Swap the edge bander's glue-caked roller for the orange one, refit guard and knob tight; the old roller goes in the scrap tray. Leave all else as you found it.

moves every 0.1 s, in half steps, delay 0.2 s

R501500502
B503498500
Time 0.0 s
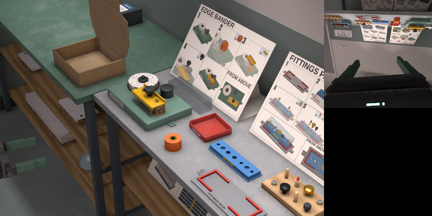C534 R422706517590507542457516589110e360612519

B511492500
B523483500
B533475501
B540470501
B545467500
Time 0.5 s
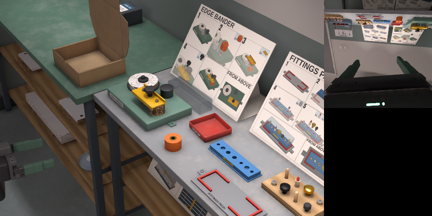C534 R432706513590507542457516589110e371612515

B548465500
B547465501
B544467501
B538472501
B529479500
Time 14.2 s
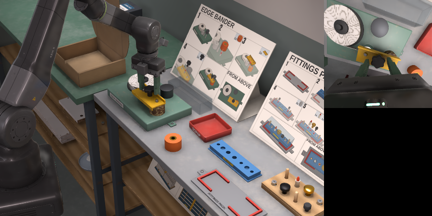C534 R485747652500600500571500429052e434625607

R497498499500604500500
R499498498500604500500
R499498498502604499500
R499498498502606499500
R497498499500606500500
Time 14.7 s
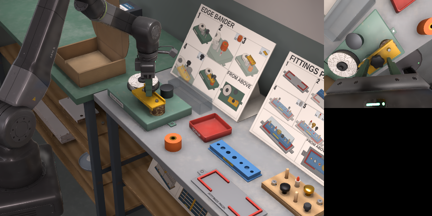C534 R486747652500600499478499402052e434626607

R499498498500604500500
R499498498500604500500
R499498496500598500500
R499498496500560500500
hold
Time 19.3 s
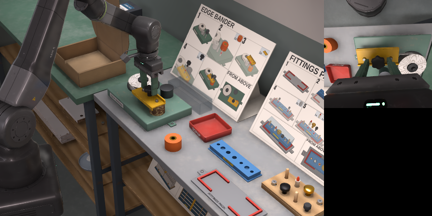C534 R485747652500600500455500590052e433625607

R499498496500604500500
R499498498500606500500
R497498499500606500500
R497498499500604500500
R499498496500604500500
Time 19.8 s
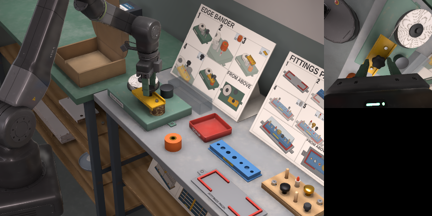C534 R486747652500600500552500585052e433625607

R499498496500604500500
R499498498500604500500
R499498498500604500500
R499498498500604500500
R499498496500606500500
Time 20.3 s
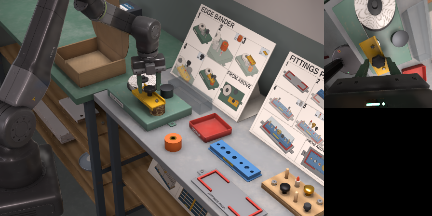C534 R486747652500600500600500502052e434625607

R499498498500606500500
R499498498500604500500
R497498499500604500500
R497498497501604497500
R499498496501604497500
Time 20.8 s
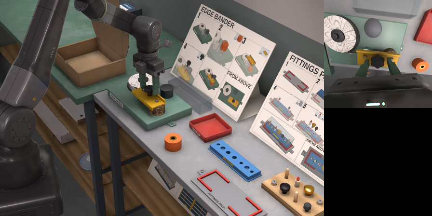C534 R486747652499600499555500417052e434625607

R499498498500604500500
R499500498501606502500
R499500498500606500500
R499498498500604500500
R497496499502604499500
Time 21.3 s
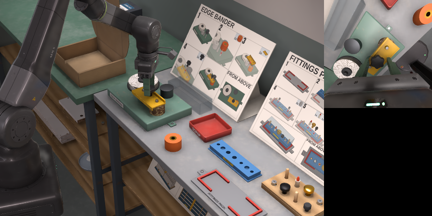C534 R486747652499600500459499409052e434626607

R499498496501604497500
R499498498500596500500
R497498499500560500500
hold
hold
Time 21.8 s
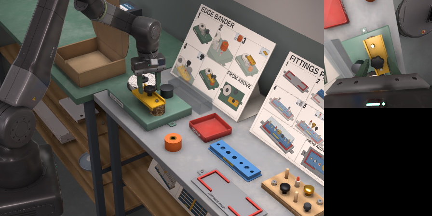C534 R486747652499600500402499479052e434625607

R499498498500500500478
hold
hold
hold
hold
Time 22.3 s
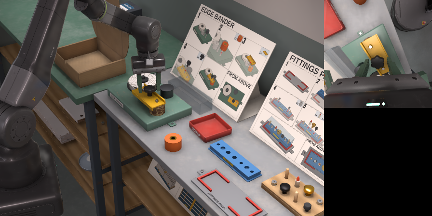C534 R486747652500600500402500482042e434625607

hold
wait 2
R497498497500456500500
R497498497500410500500
R496498495500396500500
R496498495500394500500
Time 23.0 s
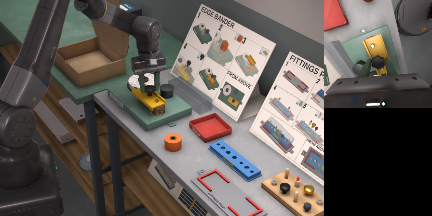C534 R486747652500600500413500451040e434625607

R496498495500394500500
R496498495500394500500
R496498495498394501500
R496498495498394501500
R496498495498392501500
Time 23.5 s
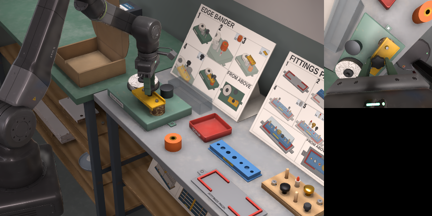C534 R486747652500600500494500400040e433625607

R496498495498392501500
R496498495498394501500
R495498493498394501500
R495498493498394501500
R495498493498394501500
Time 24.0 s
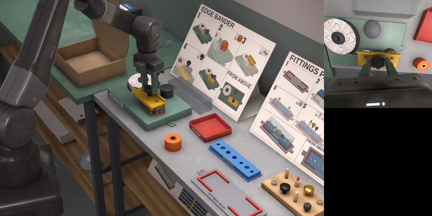C534 R486747652500600501581500442040e434625607

R495498493497394499500
R495498493497394499500
R497498492497394499500
R498498494497394499500
R498498494499394498500
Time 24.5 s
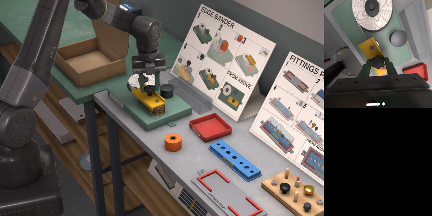C534 R486747652500600500593500537040e434625607

R498498494499392498500
R498498494499392498500
R498498494500394500500
R498498494500394500500
R498498494500394500500
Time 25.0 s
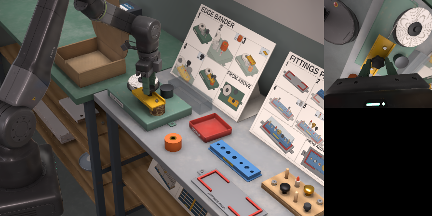C534 R486747652500600500518500598040e433625607

R498498494500394500500
R498498494500400500512
R498498494500438500500
R498498494500478500500
hold
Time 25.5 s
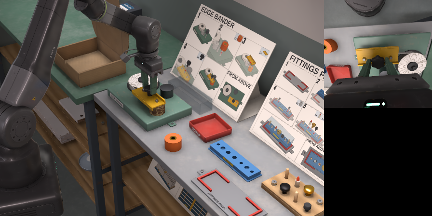C534 R486746652500600501437500578040e433625607

hold
hold
R498498501500508500500
R497498499500544500500
R499498498500584500500
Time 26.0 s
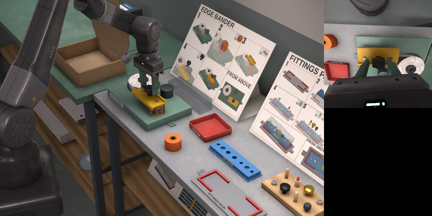C534 R486746652500600500437500578052e433625607

R499498498500602500500
R499498498500604500500
R499498496500604500500
R499498496500606500500
R499498498500606500500
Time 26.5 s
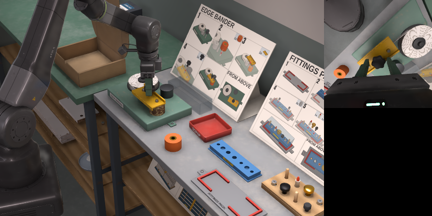C534 R486746652500600500524500597052e433625607

R499498498500604500500
R497498499500604500500
R497498497499604498500
R499498498499604498500
R499498498502604499500
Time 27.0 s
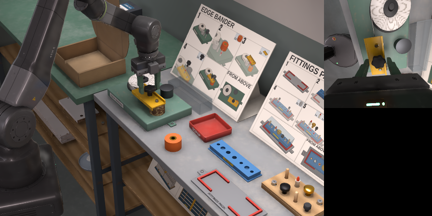C534 R485746652500600500595500532052e433625607

R499498496502604499500
R499498496500606500500
R499498498500606500500
R499498498500604500500
R499498498500604500500
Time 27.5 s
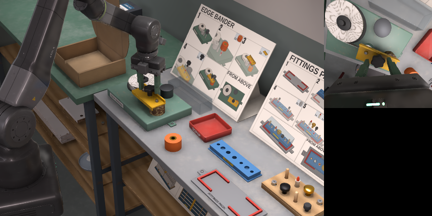C534 R486746652500600499577499437052e433625607

R499498498502604499500
R499498496502604499500
R497498497500604500500
R497498499500606500500
R499498498502606499500
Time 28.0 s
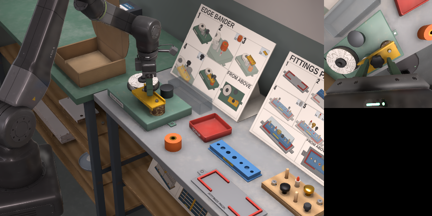C534 R485746651500600499488499401052e433625607

R499498498502604499500
R499498498500604500500
R497498499500604500500
R499498496500596500500
R499498496502560499500
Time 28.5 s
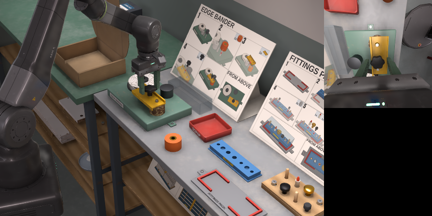C534 R485746652500600500410499457052e434625607

hold
R497498499500502500500
R497498499500500500478
hold
hold
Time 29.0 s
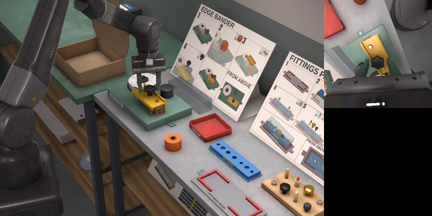C534 R485746652500600500402500483052e433625607

hold
hold
hold
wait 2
R497498497500456500500
R497498497498410501500
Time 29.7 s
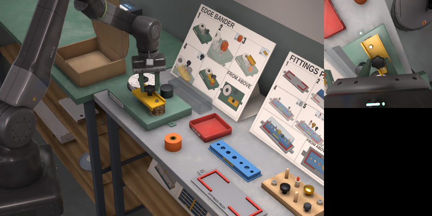C534 R486746652500600500402500483040e433625607

R497498497498396501500
R497498497500394500500
R494498496500394500500
R494498496498394501500
R494498496498394501500
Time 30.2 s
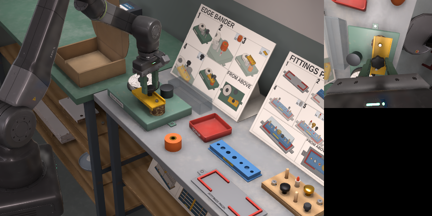C534 R486746652500600500447500415040e433625607

R494498496499394503500
R494498496499392503500
R494498494498392501500
R495498493498394501500
R495498493498394501500
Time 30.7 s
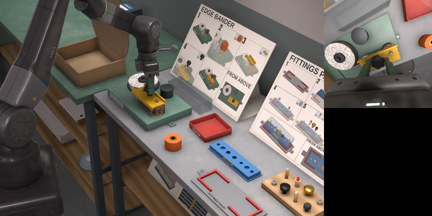C534 R486746652500600500543500410040e433625607

R495498493498394501500
R495498493496394501500
R495498493497394499500
R495498493497394499500
R497498492497394499500
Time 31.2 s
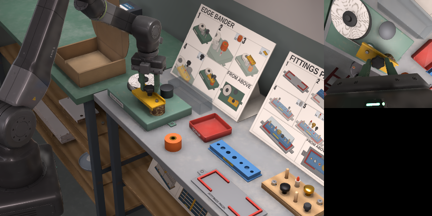C534 R486746652500600501599500488040e433625607

R497498492497394499500
R497498492499394498500
R498498494499394498500
R498498494499394498500
R498498494499394498500
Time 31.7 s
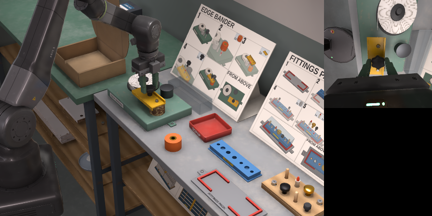C534 R486746652500600500563500577040e433625607

R498498494500394500500
R498498494500392500500
R498498494500392500500
R499498496500402500512
R499498496500440500500
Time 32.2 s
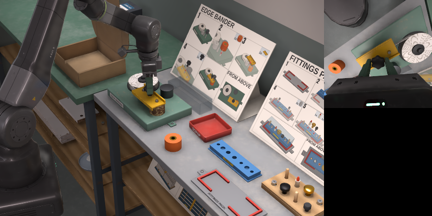C534 R485746652500600500468500595040e433625607

R499498496500478500500
hold
R499498498500508500500
R499498498500544500500
R499498498500584500500
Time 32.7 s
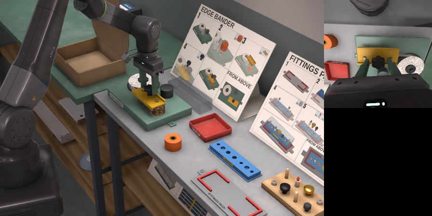C534 R485746652500600500436500577052e433625607

R499498498500602500500
R499498498500604500500
R497498497500604500500
R497498497500606500500
R499498498499606498500
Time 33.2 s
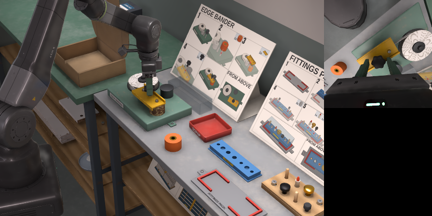C534 R486746652500600500514500599052e433625607

R499498498499604498500
R499498498502604499500
R499498496502604499500
R499498496500604500500
R499498498500604500500
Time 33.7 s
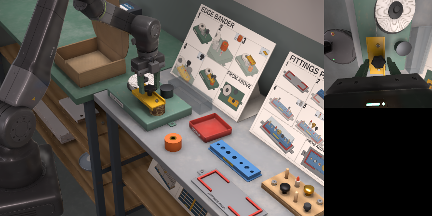C534 R486746652500600500591500541052e433625607

R499498498500604500500
R499498496500606500500
R499498496500606500500
R497498499502604499500
R497498499502604499500
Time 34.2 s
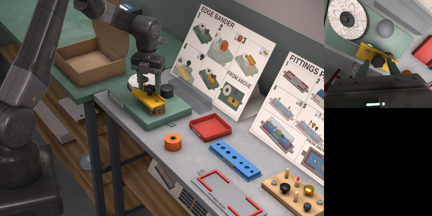C534 R486746651500600499583500445052e433625607

R499498498500604500500
R499498498500604500500
R499500498500604500500
R499498496502604499500
R499498496502606499500
